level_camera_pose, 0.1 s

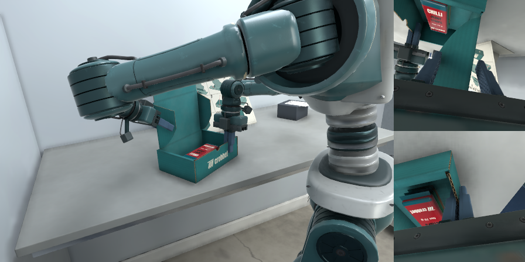R 88 372 860, -9 99 -10, 77 0 -64, 3. L -131 262 829, 52 60 61, -77 3 64, 60. Base. Camera 421, -2 33 94, 100 7 0
R522593465491599490577500436003 L467566457552560561423503564060 B500500500

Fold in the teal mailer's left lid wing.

R522593465491599490578501437000 L466566458552560561423503564020
